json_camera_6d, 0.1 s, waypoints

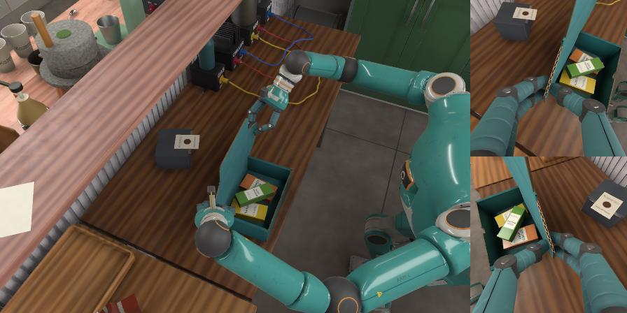R 62 -84 1124, -51 82 27, -69 -57 44, 0, tips 0 -6 145, 12 6 146, -12 11 146. L -52 134 955, -3 -12 99, 100 -4 3, 0, tips 0 8 144, 12 -5 145, -12 -9 146. Base. Camera 1808, 0 -61 -79
{"right": {"position": [0.062, -0.084, 1.124], "rotation": [-0.511, -0.032, -0.859, -0.694, -0.573, 0.435], "gripper": 0.000, "thumb": [0.000, -0.006, 0.145], "index": [0.012, 0.006, 0.146], "middle": [-0.012, 0.011, 0.146]}, "left": {"position": [-0.052, 0.134, 0.955], "rotation": [-0.036, -0.992, -0.123, 0.999, -0.040, 0.028], "gripper": 0.000, "thumb": [0.000, 0.008, 0.144], "index": [0.012, -0.005, 0.145], "middle": [-0.012, -0.009, 0.146]}, "base": [0.000, 0.000, 0.000]}

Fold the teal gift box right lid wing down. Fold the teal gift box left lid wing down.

{"right": {"position": [0.072, -0.072, 1.115], "rotation": [-0.625, -0.168, -0.762, -0.466, -0.703, 0.537], "gripper": 0.000, "thumb": [0.000, 0.008, 0.137], "index": [0.012, -0.005, 0.141], "middle": [-0.012, -0.001, 0.141]}, "left": {"position": [-0.032, 0.130, 0.958], "rotation": [-0.235, -0.960, -0.150, 0.944, -0.263, 0.199], "gripper": 0.001, "thumb": [0.000, -0.007, 0.136], "index": [0.012, 0.004, 0.140], "middle": [-0.012, 0.006, 0.140]}, "base": [0.000, 0.000, 0.000]}
